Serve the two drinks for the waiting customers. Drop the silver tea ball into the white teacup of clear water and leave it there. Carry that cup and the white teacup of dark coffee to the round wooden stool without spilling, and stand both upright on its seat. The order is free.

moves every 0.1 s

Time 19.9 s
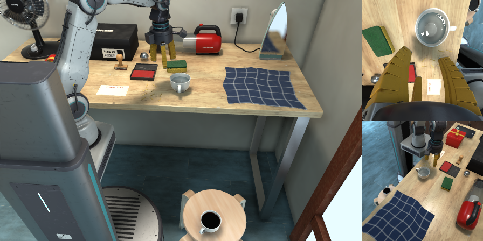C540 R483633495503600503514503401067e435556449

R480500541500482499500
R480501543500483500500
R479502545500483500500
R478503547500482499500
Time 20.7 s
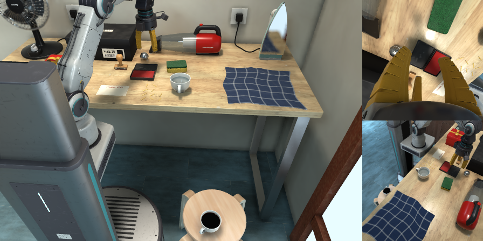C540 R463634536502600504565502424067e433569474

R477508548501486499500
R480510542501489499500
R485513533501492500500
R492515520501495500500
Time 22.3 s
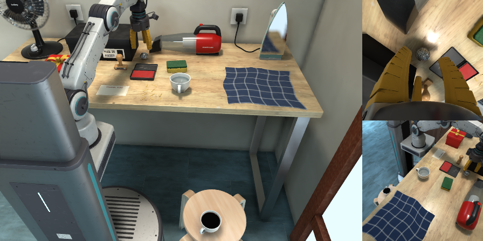C540 R454643556502600505578502438067e431586490

hold
hold
R500504500
R500509500
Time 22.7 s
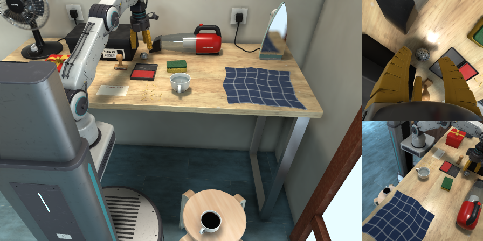C540 R454644556502600505578502438067e431586490

R500517500
R501523500
R501526501
R501524501
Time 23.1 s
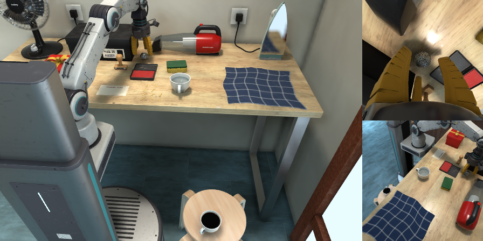C540 R454651556502600505578502438067e431587491

R500518501
R500511500
R500505500
hold
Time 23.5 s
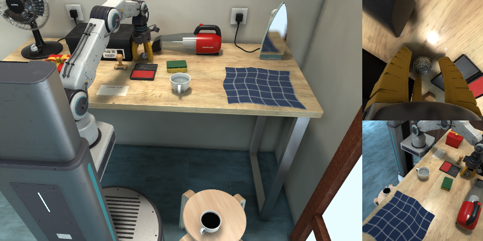C540 R454658557502600505578502438067e432588491

hold
R501500499500500500467
hold
hold
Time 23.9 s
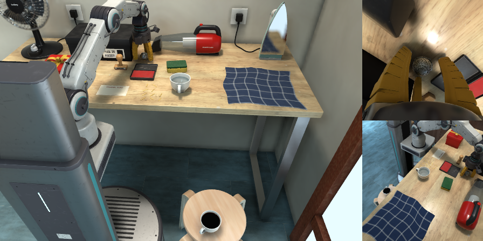C540 R454659557502600505578502438067e432588491

hold
hold
hold
hold
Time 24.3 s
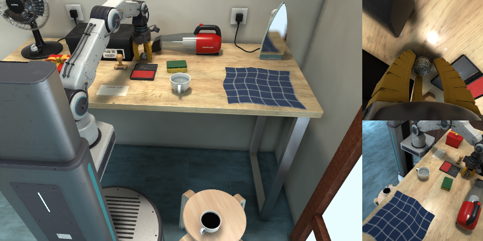C540 R454659557502600505578502438044e432588491

hold
R500500500
hold
R500496500
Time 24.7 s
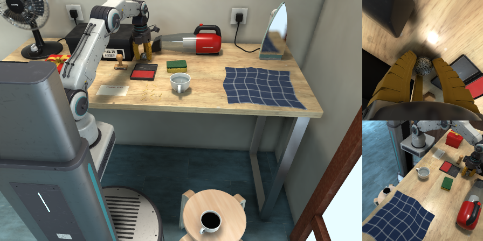C540 R454658557502600505578502438042e432588491

R500488499500500500492
R500481499
R500478499
R500483499
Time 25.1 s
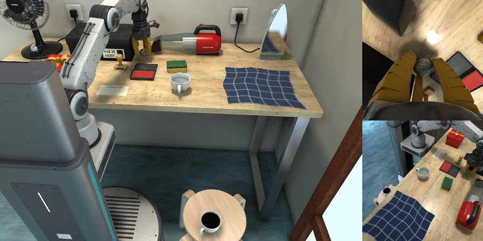C540 R454652557502600505578502438042e431587491

R500492499
R500499499500500500504
hold
hold
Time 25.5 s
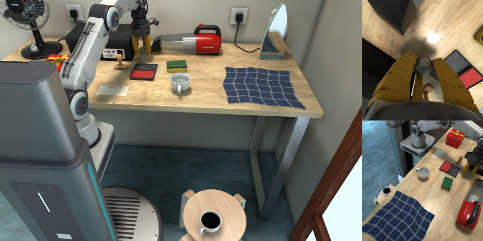C540 R454650556502600505578502438042e431586490

hold
hold
hold
R504497493500503500500
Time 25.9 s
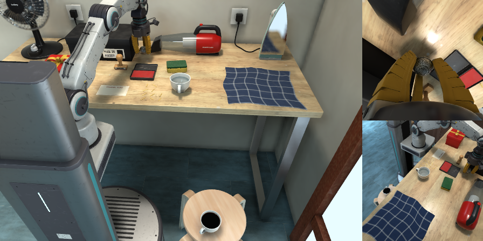C540 R454650556502600505578502438042e431586490

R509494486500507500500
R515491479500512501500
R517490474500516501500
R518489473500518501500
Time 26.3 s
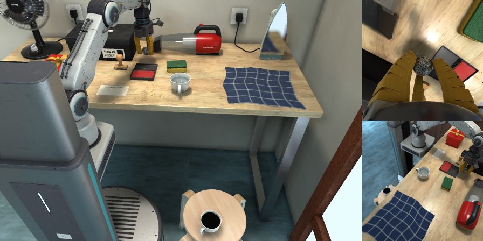C540 R459647548502600505567502425042e433579484

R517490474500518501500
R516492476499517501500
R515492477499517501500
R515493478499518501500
